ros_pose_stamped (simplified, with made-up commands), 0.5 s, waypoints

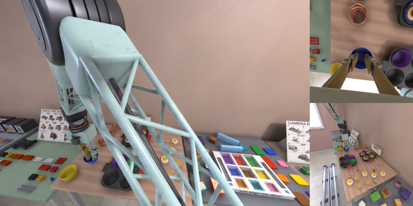R 473 682 922, 1 2 -100, -1 -100 -2, 36. Base. Camera 71 221 1528, 89 11 -44, 12 -99 0
pose: {position: {x: 0.4732, y: 0.6819, z: 0.9221}, orientation: {x: -1.000, y: 0.005, z: -0.005, w: 0.008}}
gripper: {position: 0.0358}
base: {forward: 0.0000, left: 0.0000, turn_left: 0.000}

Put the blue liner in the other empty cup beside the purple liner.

pose: {position: {x: 0.4197, y: 0.5713, z: 0.9344}, orientation: {x: -1.000, y: 0.013, z: -0.002, w: 0.002}}
